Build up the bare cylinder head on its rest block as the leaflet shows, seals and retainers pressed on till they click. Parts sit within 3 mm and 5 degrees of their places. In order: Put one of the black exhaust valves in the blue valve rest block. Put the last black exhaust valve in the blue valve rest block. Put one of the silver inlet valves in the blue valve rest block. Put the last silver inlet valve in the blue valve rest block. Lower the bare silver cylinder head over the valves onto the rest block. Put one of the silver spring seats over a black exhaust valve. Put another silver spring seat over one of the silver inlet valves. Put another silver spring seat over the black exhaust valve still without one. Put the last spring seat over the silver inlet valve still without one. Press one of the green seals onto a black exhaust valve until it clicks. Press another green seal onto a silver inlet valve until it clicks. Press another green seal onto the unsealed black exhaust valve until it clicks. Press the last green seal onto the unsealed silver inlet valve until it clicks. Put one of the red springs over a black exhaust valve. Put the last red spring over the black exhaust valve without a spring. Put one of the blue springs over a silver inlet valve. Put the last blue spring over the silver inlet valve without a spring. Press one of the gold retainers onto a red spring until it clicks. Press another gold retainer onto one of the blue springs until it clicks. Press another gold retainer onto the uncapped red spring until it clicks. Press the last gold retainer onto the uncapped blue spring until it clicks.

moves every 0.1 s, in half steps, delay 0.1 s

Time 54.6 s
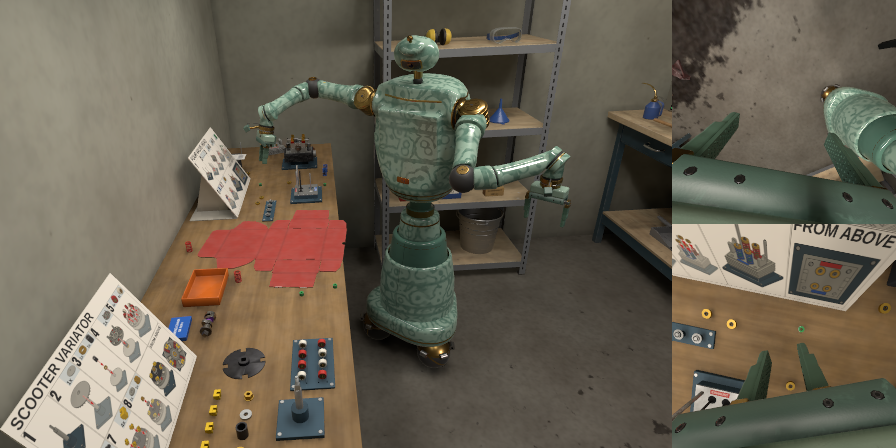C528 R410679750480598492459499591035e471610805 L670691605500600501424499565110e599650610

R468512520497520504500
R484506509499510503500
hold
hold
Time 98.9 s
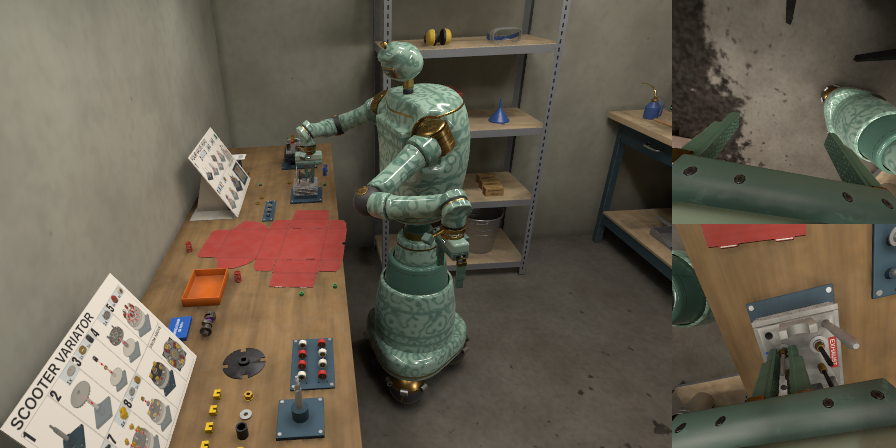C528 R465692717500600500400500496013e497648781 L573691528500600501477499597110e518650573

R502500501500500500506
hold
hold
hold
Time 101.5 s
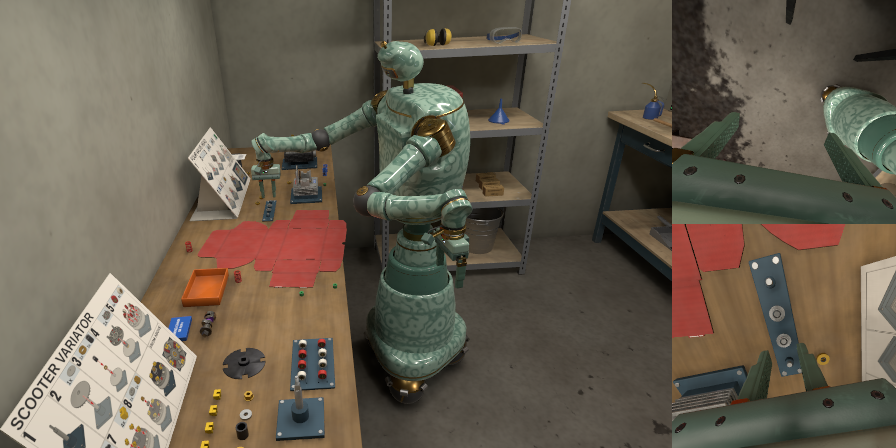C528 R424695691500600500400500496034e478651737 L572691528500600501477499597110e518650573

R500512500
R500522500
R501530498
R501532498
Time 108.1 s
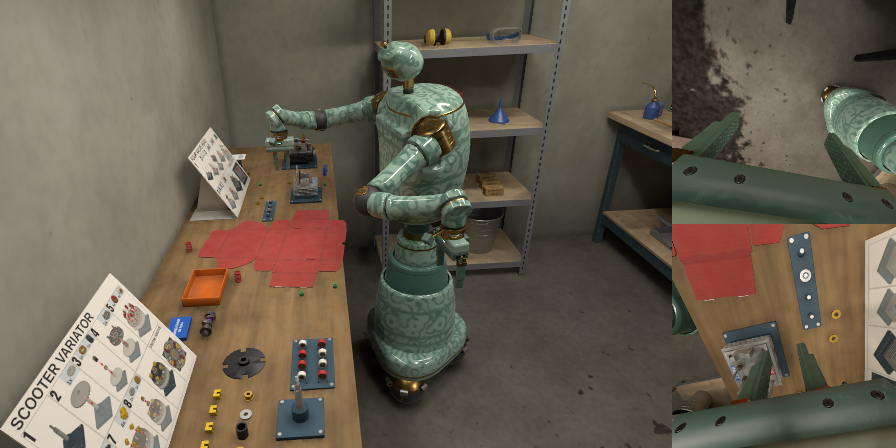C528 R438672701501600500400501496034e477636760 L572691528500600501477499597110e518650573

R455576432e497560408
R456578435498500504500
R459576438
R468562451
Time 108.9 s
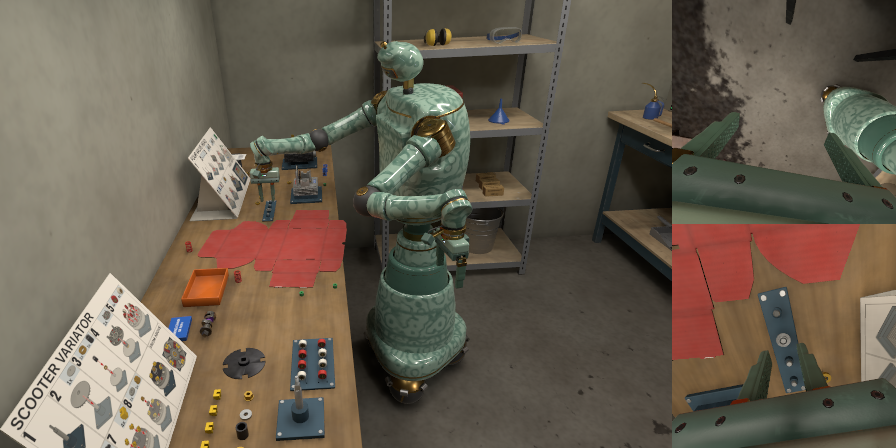C528 R424695680500600500400500496034e476649729 L572691528500600501477499597110e518650573

hold
hold
hold
R501512498500500500485
R501524498
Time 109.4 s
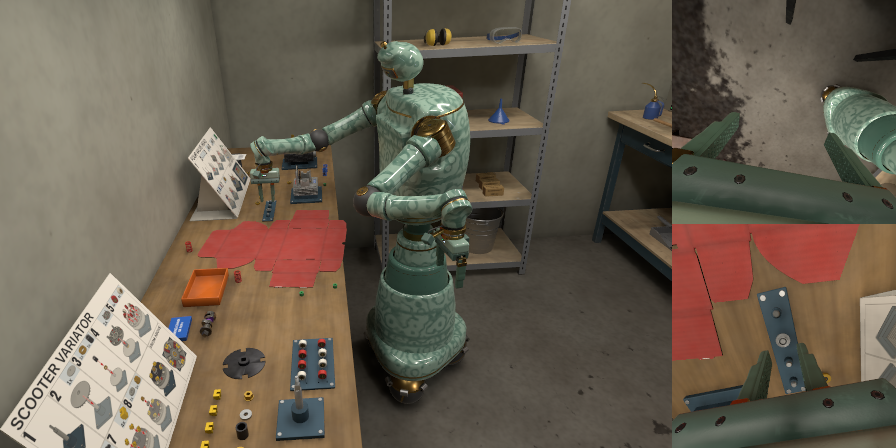C528 R424696680500600500400500496029e477650729 L573691528500600501477499597110e518650573

R501532498
R503534499
R503528499
R501522498
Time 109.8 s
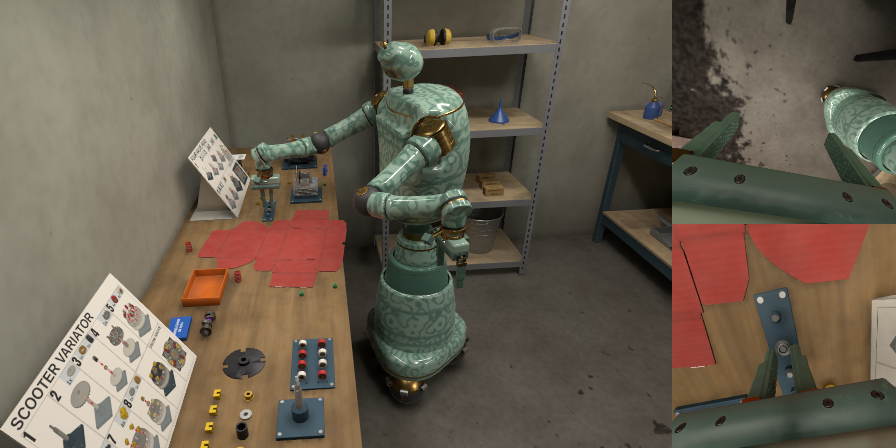C528 R424703680500600500400500496019e478652728 L572691528500600501477499597110e518650573

R500512500
hold
R502500501500500500481
hold
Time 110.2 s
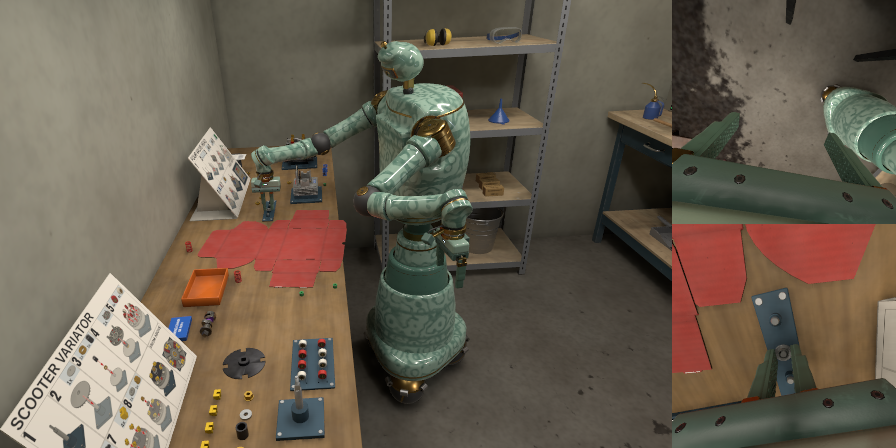C528 R424704680500600500400500496019e478653728 L573691528500600501476499597110e518650573

hold
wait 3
R506484507
R513464515
R529444532
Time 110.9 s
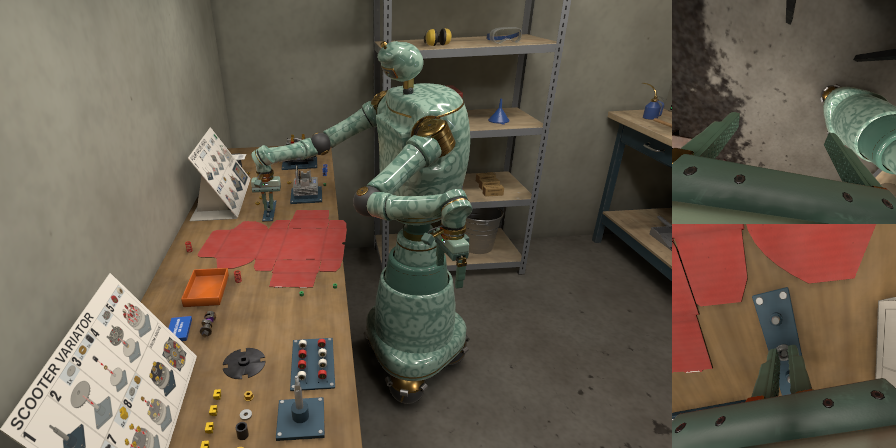C528 R424703680500600500400500496013e478653728 L572691528500600501476499597110e518651573

R544430547
R552426558
R556424560
R558426561
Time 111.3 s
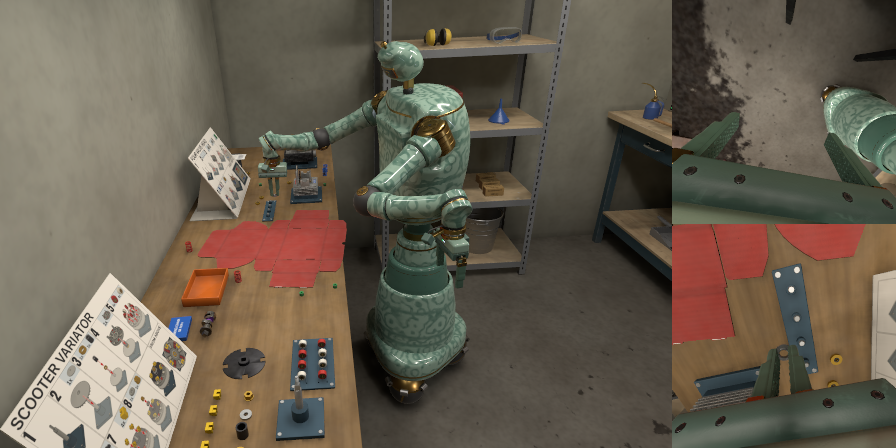C528 R432690689499600500400499496013e478651743 L572691528500600501477499597110e518650573

R559428563
R561434567
R565448568
R567470574
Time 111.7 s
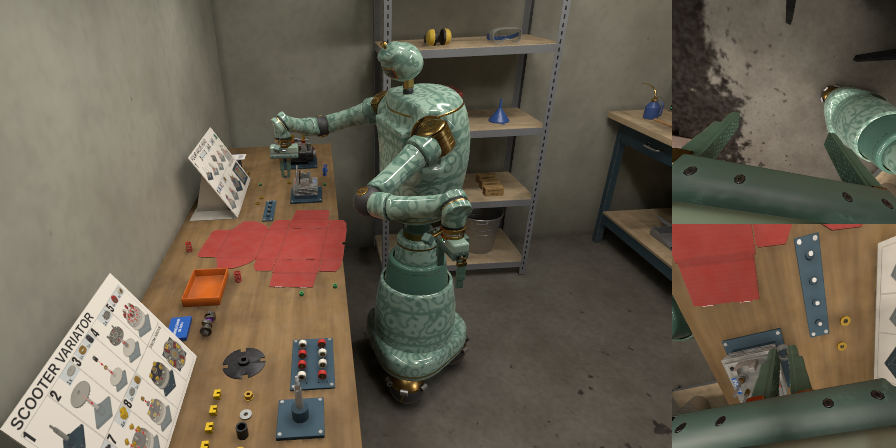C528 R444676702499600500400499496013e480641761 L572691528500600501477499597110e518650573

R571492578
R573506579e562494585
R570512576e567496578
R549520554e554500554
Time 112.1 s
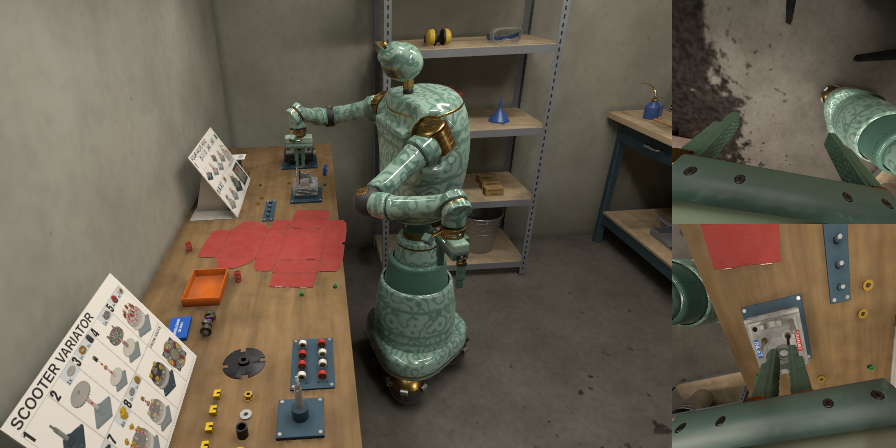C528 R460673719499600499400499496013e493637784 L572691528500600501477499597110e518650573

R527526531e535506530
R512520512
hold
hold
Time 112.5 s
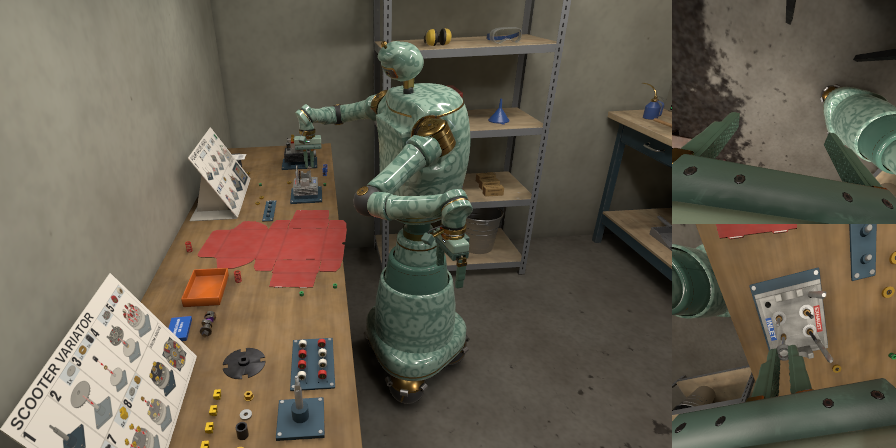C528 R465677725500600500400500496013e498638788 L573691528500600501477499597110e518650573

hold
R501514498
R501530498
R500544500
R500548500
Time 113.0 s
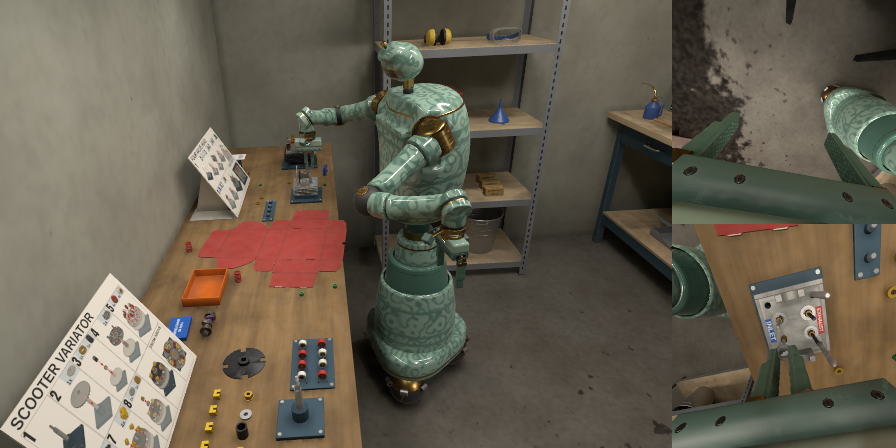C528 R465680725500600500400500496013e499639788 L572691528500600501477499597110e518650573

R500538500
R500526500
R500520500
R502520501
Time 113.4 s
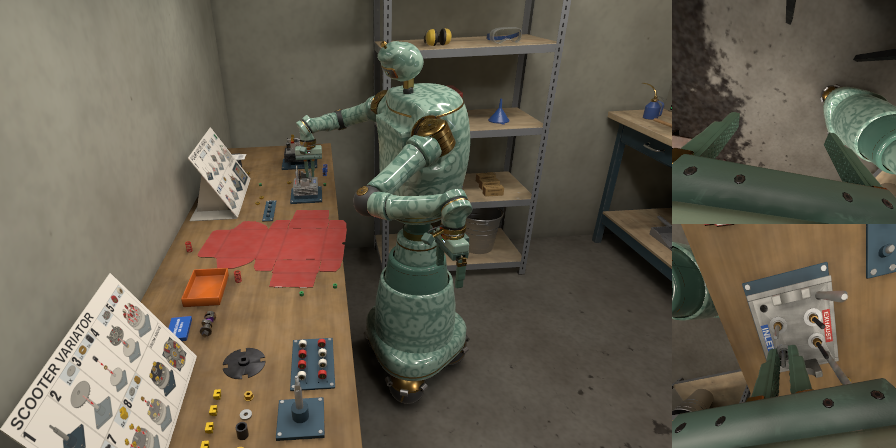C528 R465689725500600500400500496013e501644787 L572691528500600501477499597110e518650573

R502512501
hold
hold
R500500500500500500510
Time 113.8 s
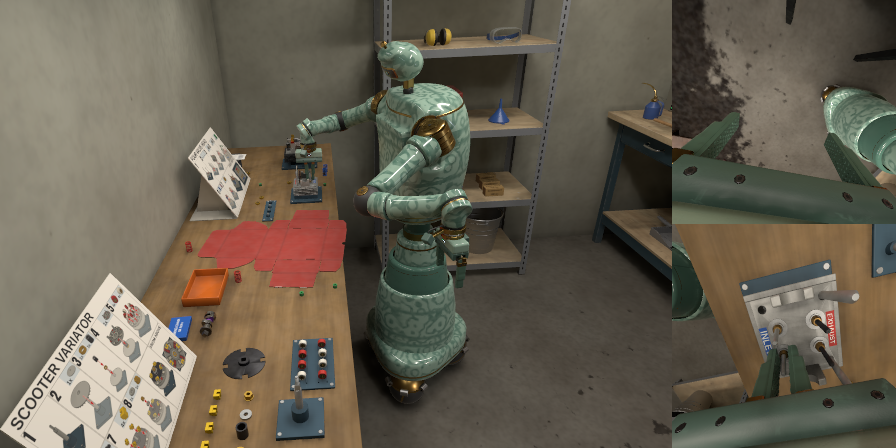C528 R465691725500600500400500496013e501645787 L572691528500600501476499597110e518650573

R500500500500500500506
hold
hold
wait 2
R502480501
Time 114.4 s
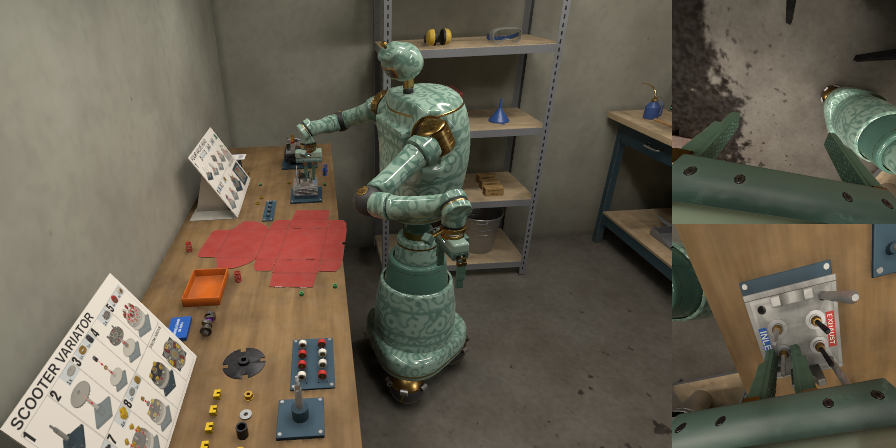C528 R465691725500600500400500496019e501645787 L573691528500600501477499597110e518650573

R502458501
R499430502500502500500
R496414505500504500500
R479414512498512499500
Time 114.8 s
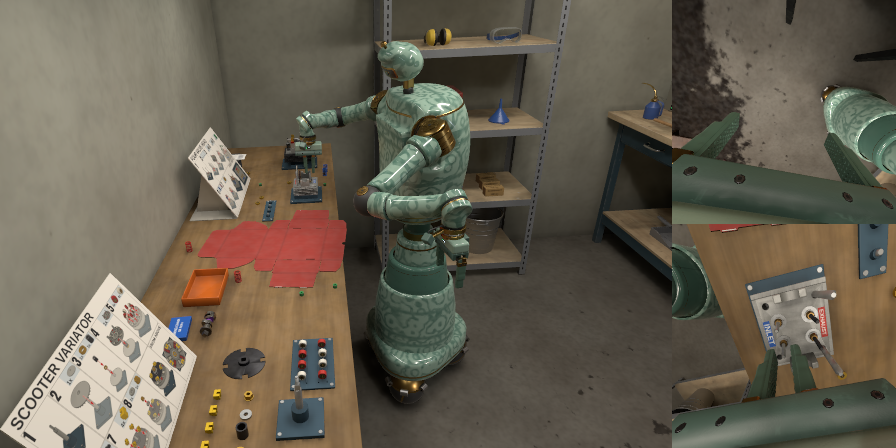C528 R465681725500600500400500497019e500641788 L573691528500600501477499597110e518650573

R459432520496520500513
R442462530493528501500e497488501
R433488534491534500500
R429502537491536500500
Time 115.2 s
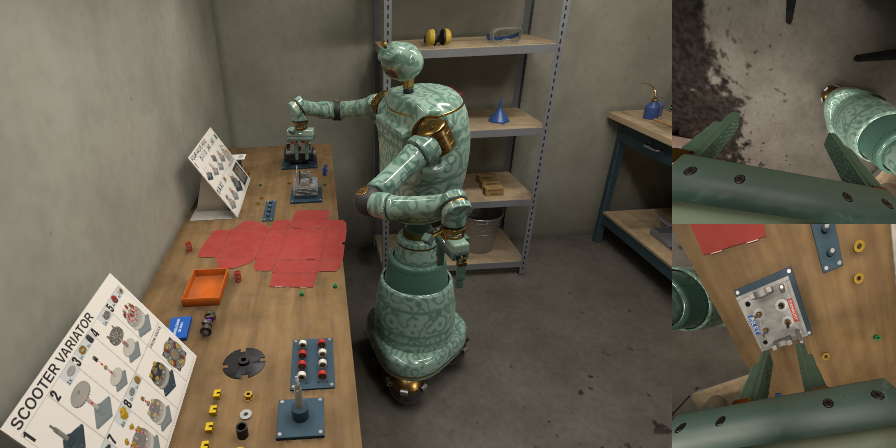C528 R456669730499600496401500513032e497633789 L573691528500600501477499597110e518650573

R427504536492536503500
R430510535493534506500
R430520535493534506500
R427534536493536506500
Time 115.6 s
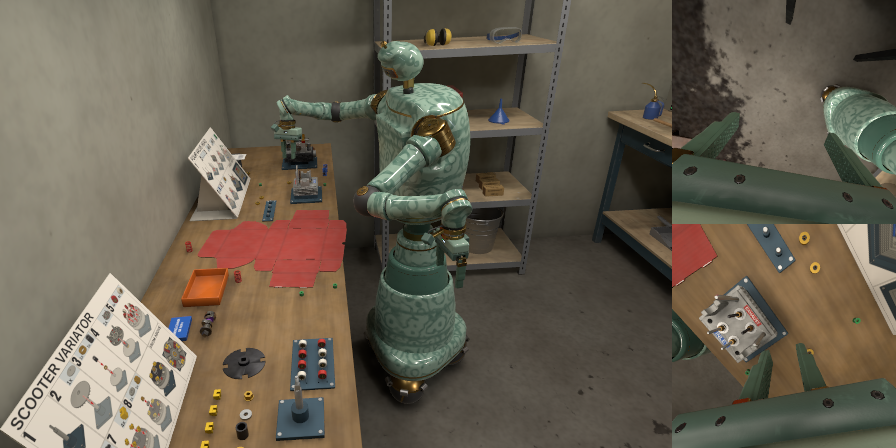C528 R439672738496599490409500541032e497635787 L573691528500600501477499597110e518650573

R425550537493536506500
R426558538493534506500
R428560539494534508500
R427560538494536508500
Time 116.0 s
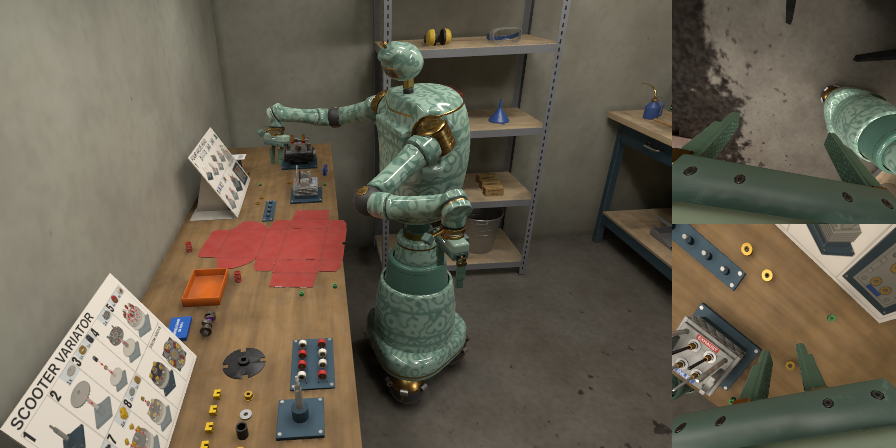C528 R426681745491599487420501560032e495640784 L572691528500600501477499597110e518650573

R427558536494536508500
R429558537495534506500
R432556536497534507500
R446544530498526508500
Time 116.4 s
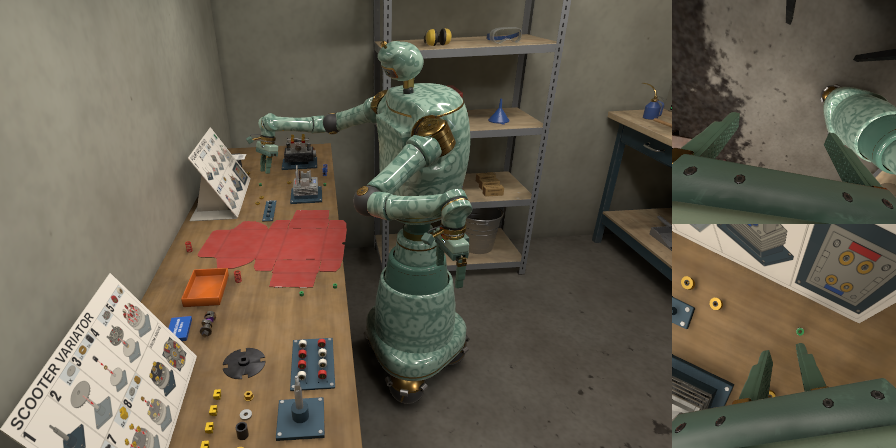C528 R411693753484598485437501578032e491645777 L572691528500600501477499597110e518650573

R462530520499518506500
R481516511500510504500
hold
R500502500
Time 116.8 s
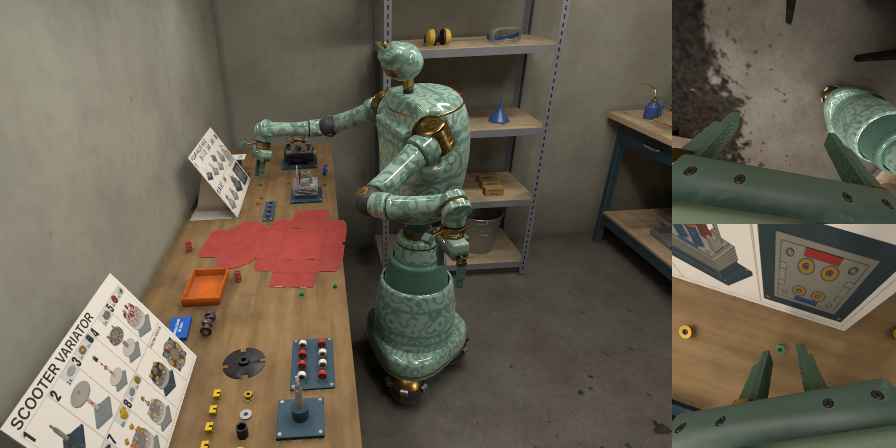C528 R404699756479597486447500585032e488646771 L572691528500600501477499597110e518650573

hold
R501502498500500500496
R504512497
R506524492
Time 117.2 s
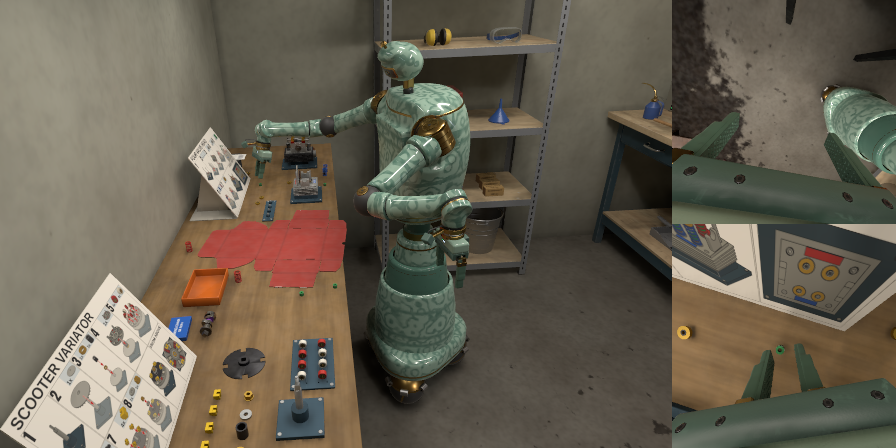C528 R404699756479597487447500585028e488647771 L572691528500600501477499597110e518650573

R506530492
R505530494
R504528497
R503522499
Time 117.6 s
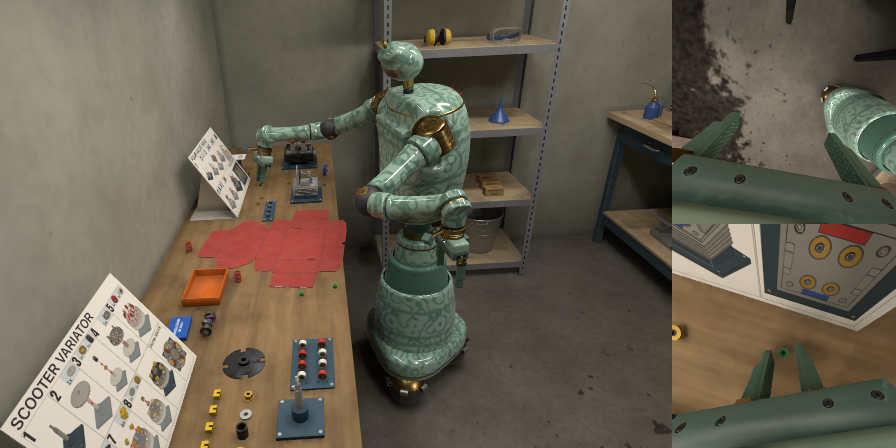C528 R406705755479597487447500585028e489649771 L572691528500600501477499597110e518650573

R501512498
hold
hold
R502498501500500500472
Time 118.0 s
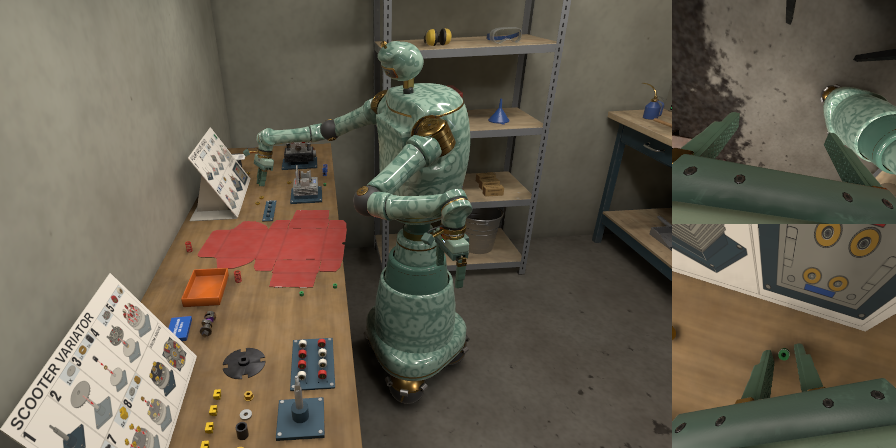C528 R406708755479597487447500585028e489650770 L572691528500600501477499597110e518650573

hold
hold
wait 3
R503480499500498500500
R507460494500494500500
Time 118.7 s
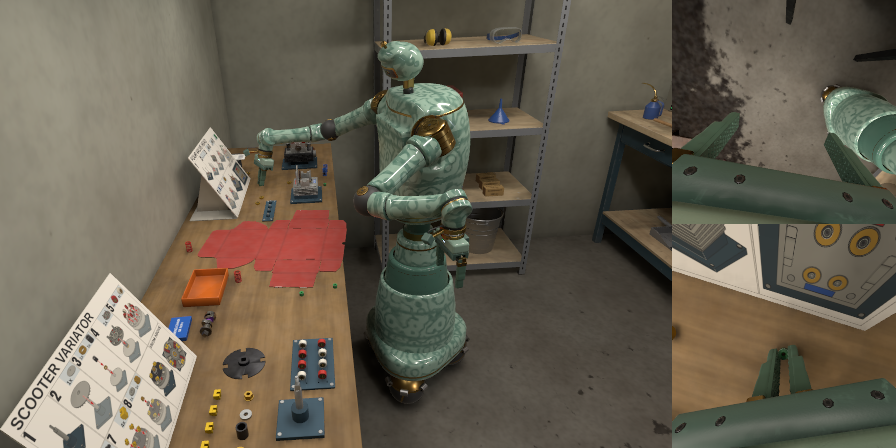C528 R406708755479597487447500585012e489650771 L572691528500600501477499597110e518650573

R525442481500484500500
R544434468500474500500
R556434456500468500500
R563438452498464499500
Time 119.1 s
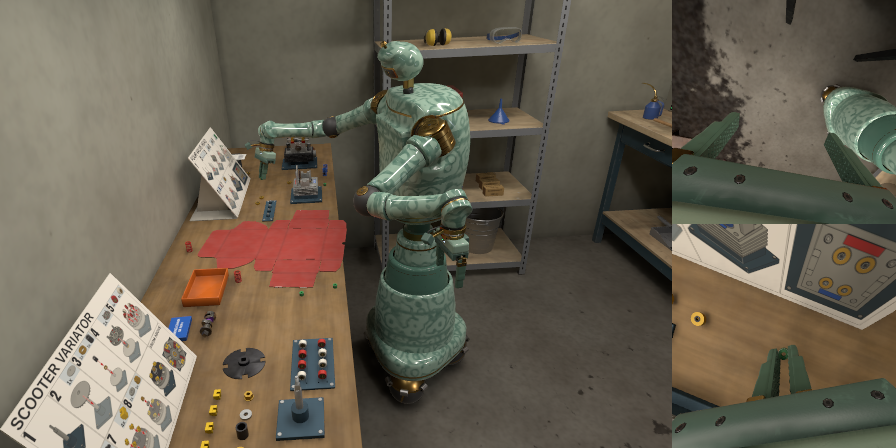C528 R410697751480597485438499579012e492648776 L572691528500600501476499597110e518650573

R562444454499462497500
R563444452499462497500
R561444451501464498500
R563442452501462498500
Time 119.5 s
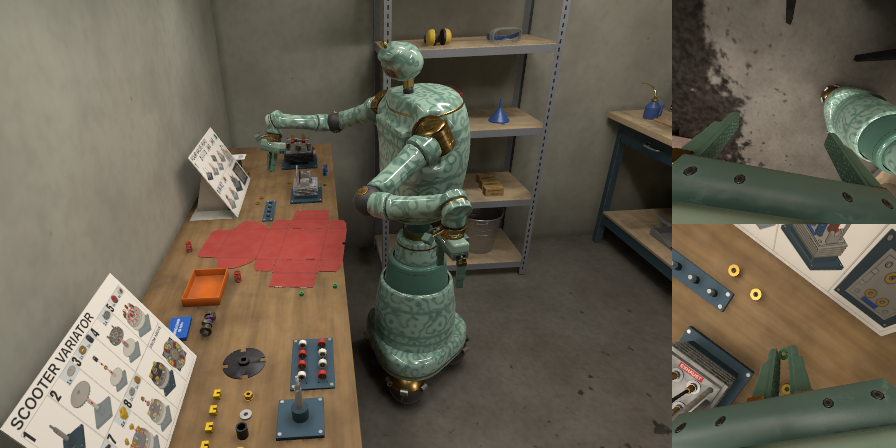C528 R423685741484597480420499560012e496644782 L572691528500600501476499597110e518650573

R562444454498462499500
R562446454498462499500
R563452452499462497500
R563460452501462498500
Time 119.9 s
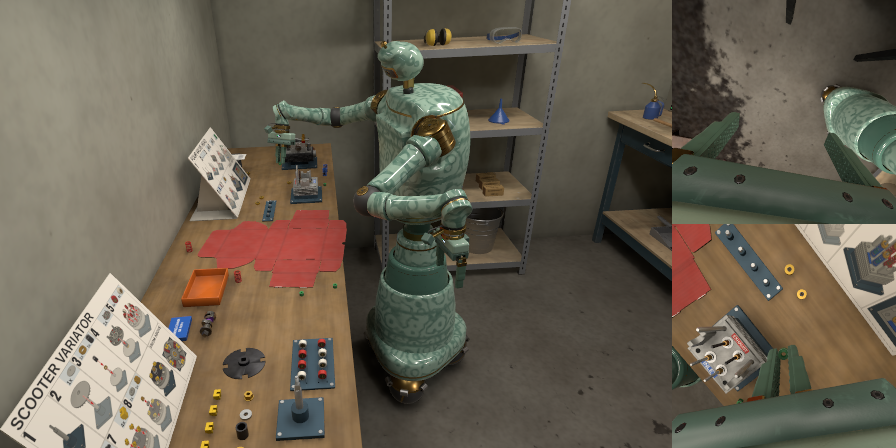C528 R437672730491597477406499534012e496639786 L573691528500600501477499597110e518650573

R563474452500462500500e495498497
R562492454498464499500e498508495
R557516459499466497500
R548532463501470498500
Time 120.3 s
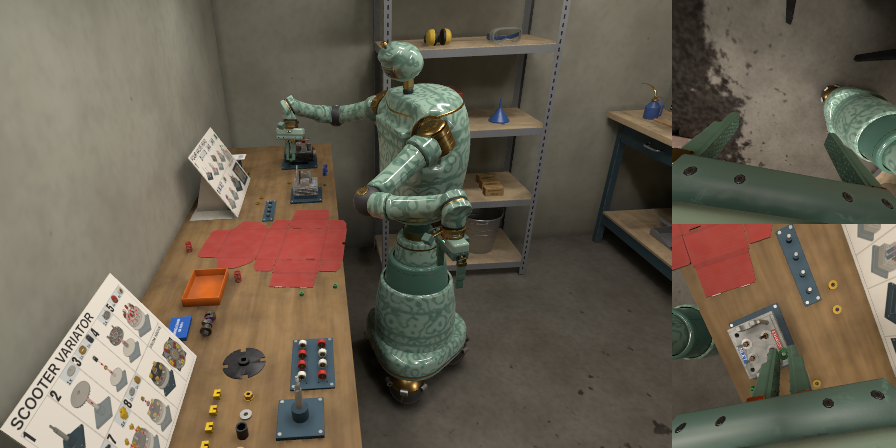C528 R448668722496597475401499511012e496639785 L573691528500600501477499597110e518651573

R532542475500480500500
R513542491
R503528499
hold
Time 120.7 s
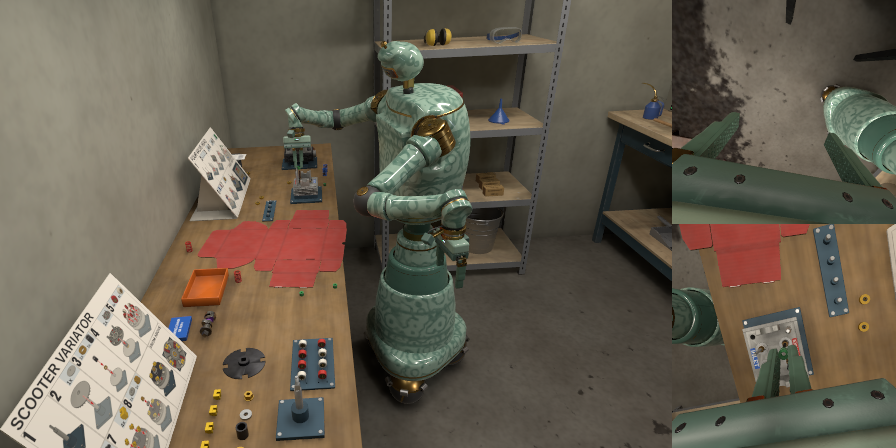C528 R455676717501597475400500496012e497643784 L572691528500600501477499597110e518650573

hold
hold
R503508499
R504518497
R504522497
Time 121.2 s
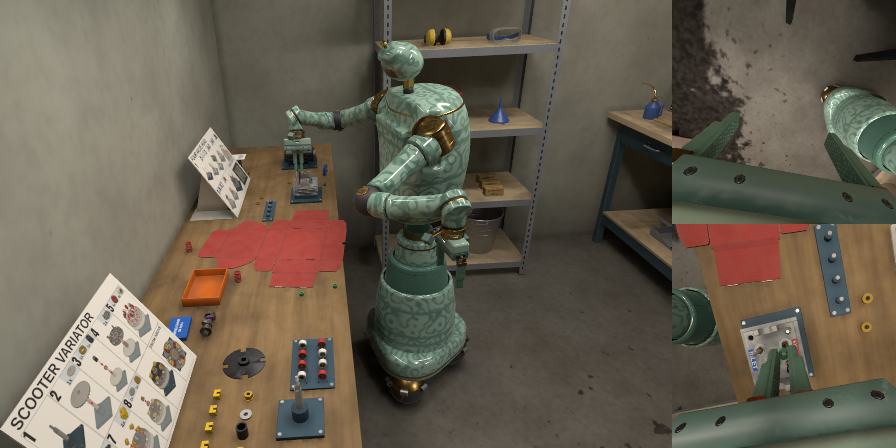C528 R455678716501597475400500497012e498645784 L573691528500600501477499597110e518650573

R500520500
R500512500
hold
hold
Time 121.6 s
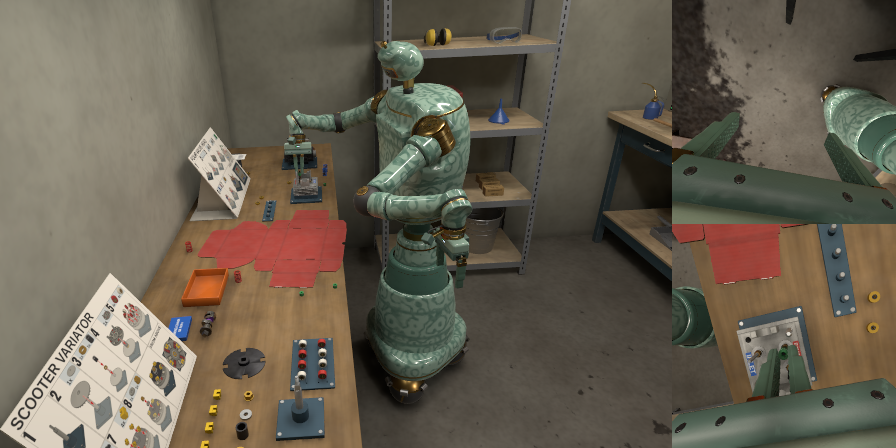C528 R455682716501597475400500497012e499646784 L572691528500600501477499597110e518650573

hold
R500516500
R499532502
R501538503
R502532501e511524496
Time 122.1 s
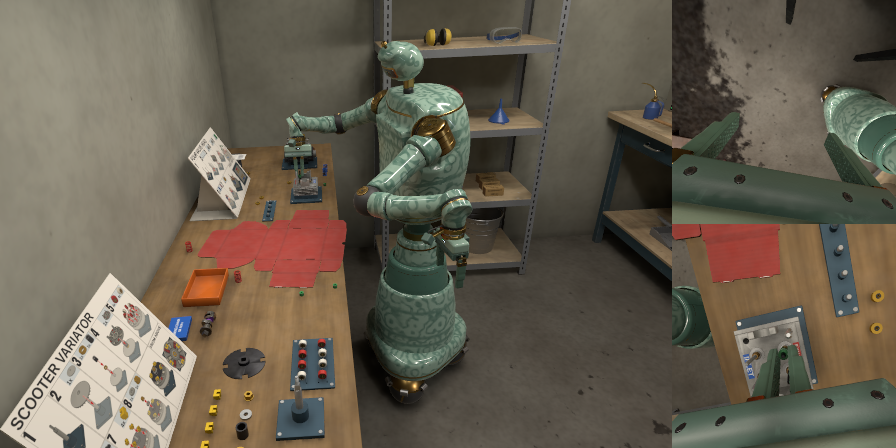C528 R455686716501597475400500497012e500649784 L573691528500600501477499597110e518650573

R502528501
R500524500
R500522500
hold
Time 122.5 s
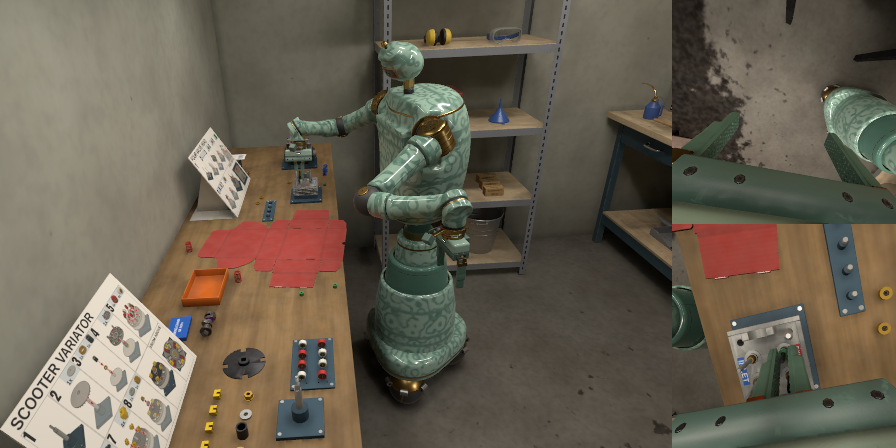C528 R455689716500597474400499497012e501651783 L573691528500600501476499597110e518650573

hold
hold
R500514500
R500508500
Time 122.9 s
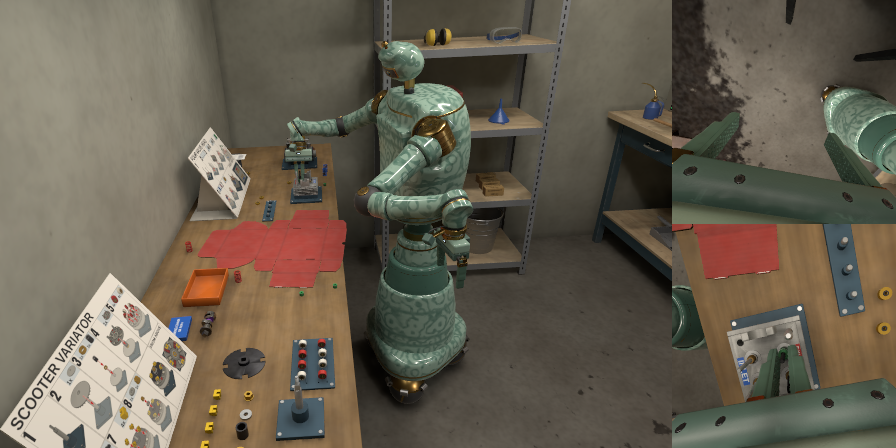C528 R455689716500597474400499497012e501651783 L573691528500600501477499597110e518651573

R500500500
R500494500
R500492500
hold
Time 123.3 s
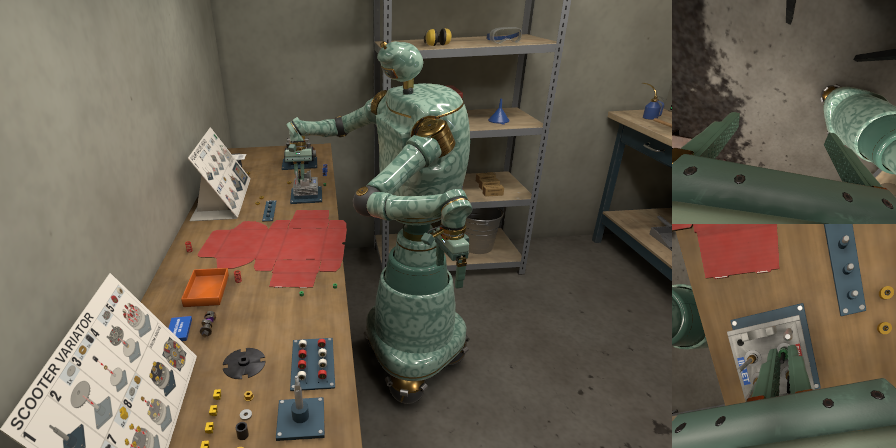C528 R455689716501597475400500497012e500651783 L572691528500600501477499597110e518650573

hold
R500494500500500500510
R500494500500500500507
hold
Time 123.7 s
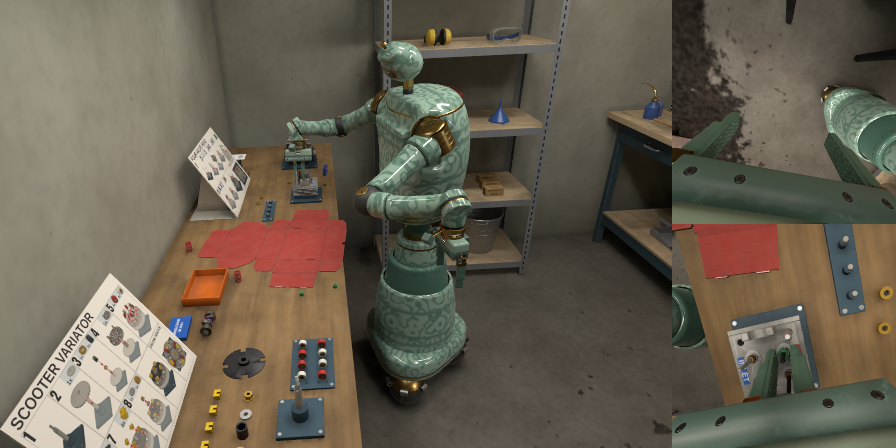C528 R455689716501597475400500497022e500651783 L572691528500600501476499597110e518650573

hold
R502500501
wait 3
R500482500
R502458501
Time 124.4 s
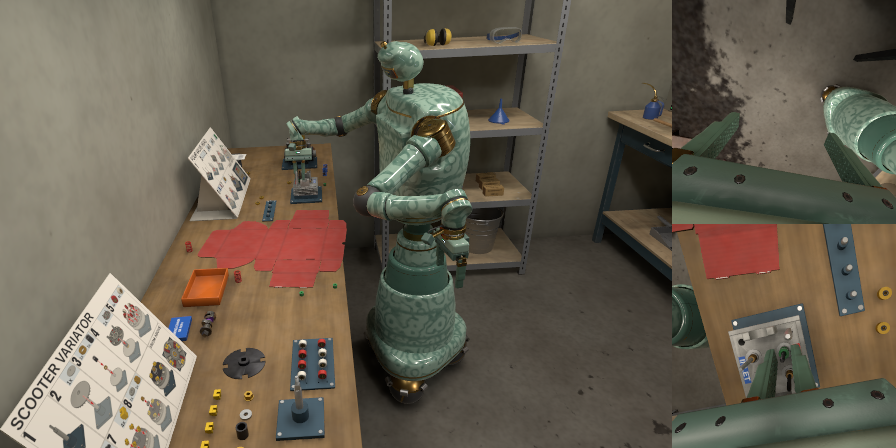C528 R455687716501597475400500497019e500650784 L572691528500600501477499597110e518650573

R502428501
R505412504500502500500
R518416522498510499500
R535438543498520499513
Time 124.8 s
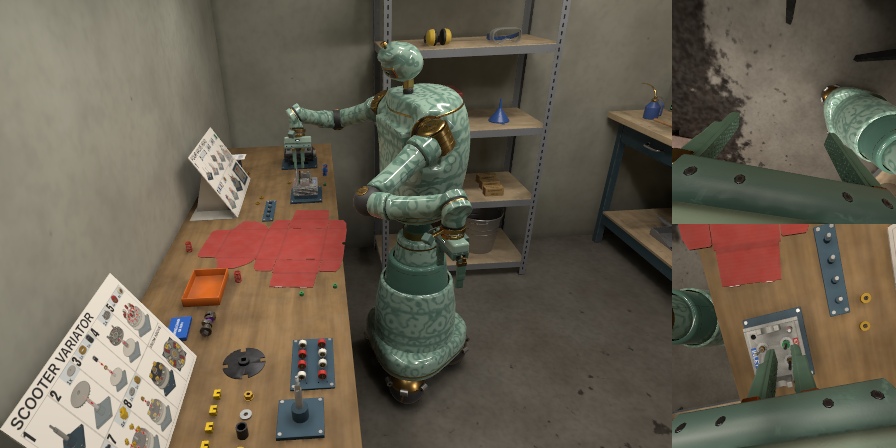C528 R456671718500597475400500500019e498640787 L572691528500600501476499597110e518650573

R549478565500528500500
R555514575501534498500
R557542576499534497500
R551556569500530500500
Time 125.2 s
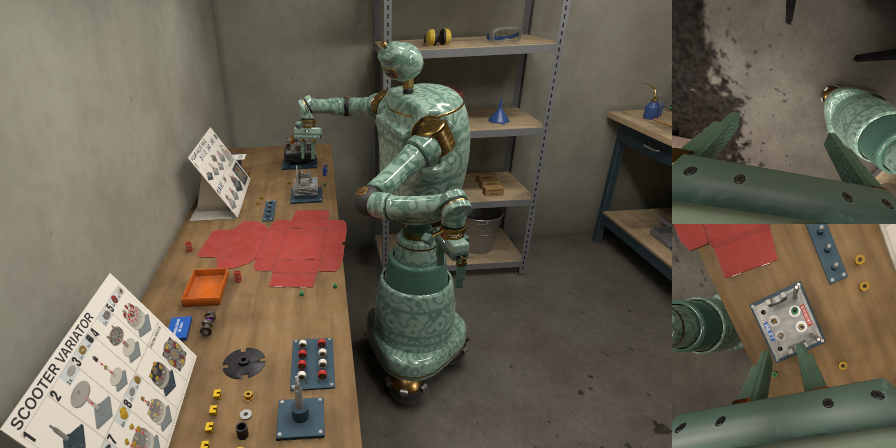C528 R467672732495597475403500523032e515626802 L573691528500600501477499597110e518650573

R546570562500526500500
R541578553500524500500
R535584548500522500500
R529582541498520499500
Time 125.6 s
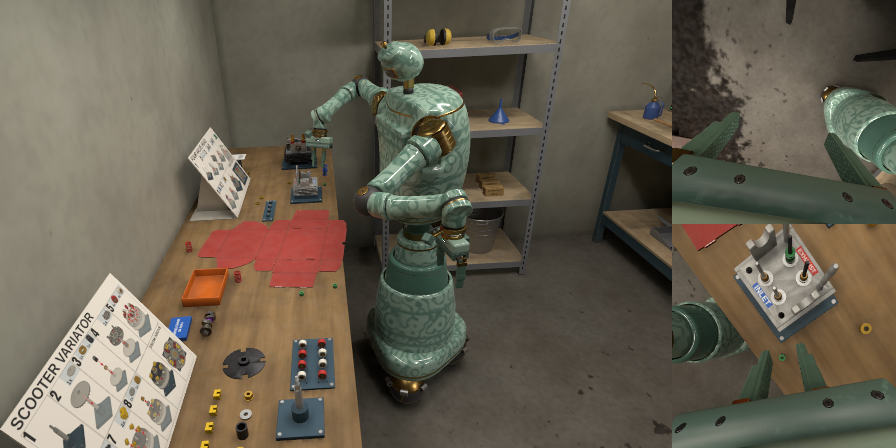C528 R476688744490597478408500540032e527607806 L573691528500600501476499597110e518650573

R523568531498514499500
R517546521500510500500
R508524511
hold
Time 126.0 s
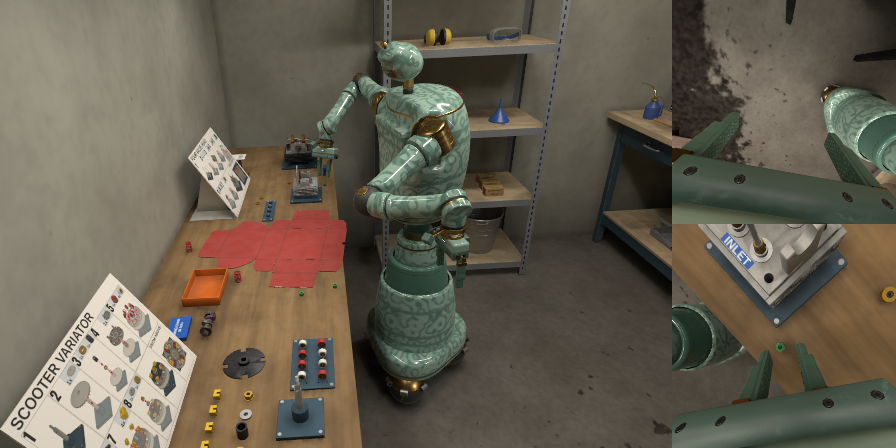C528 R480699749489597478411500547032e527606806 L573691528500600501477499597110e518650573

hold
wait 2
R503510495500500500496
R506522492
R506530492
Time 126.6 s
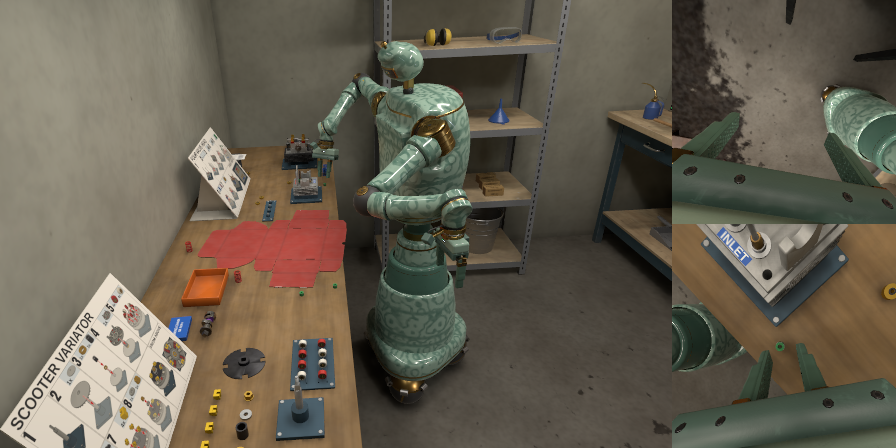C528 R480700748489597478412500547028e526609806 L573691528500600501477499597110e518650573

R503530493
R504526495
R503520499
R500512500
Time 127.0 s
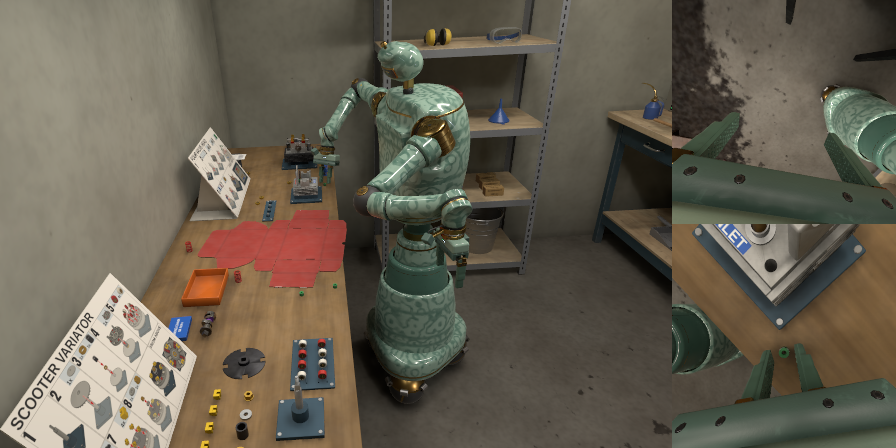C528 R481706747489597478412500547028e525613806 L572691528500600501477499597110e518650573

hold
hold
R502498501500500500472
hold
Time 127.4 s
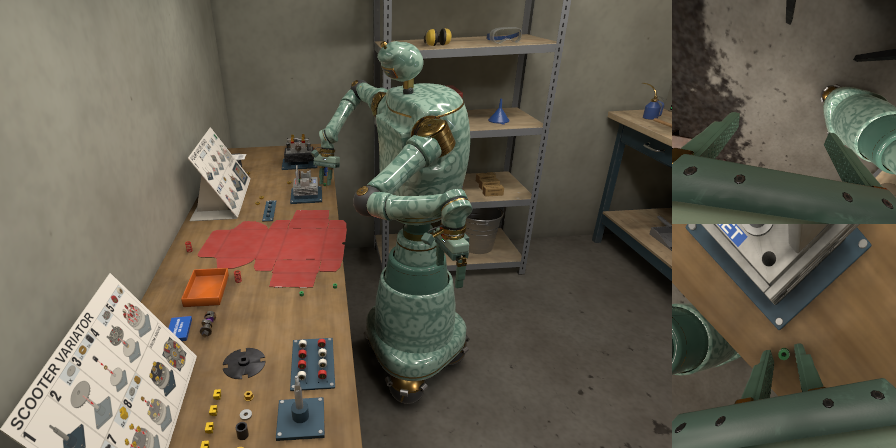C528 R481707747489597478412500547023e525614806 L573691528500600501477499597110e518650573

hold
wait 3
R499482497
R496462494500498500500
R493436488500494500500
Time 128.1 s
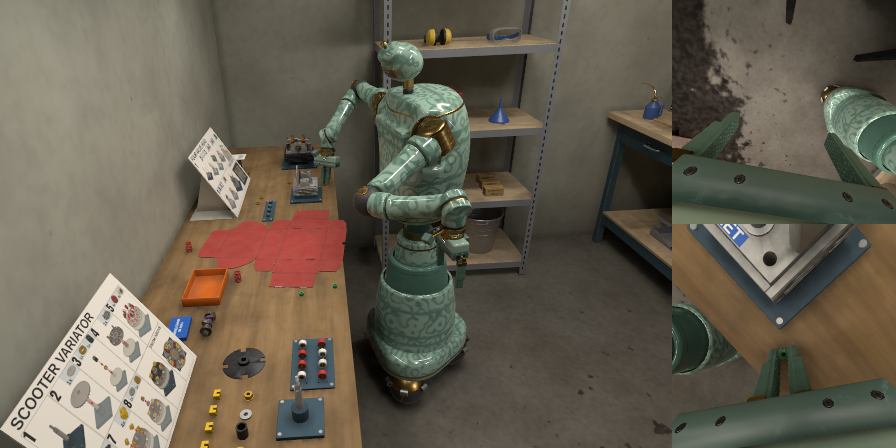C528 R481706747489597478412500547011e525613806 L572691528500600501477499597110e518650573

R492416480500488500500
R489406472500486500500
R485406466500482500500
R479420455500478500500
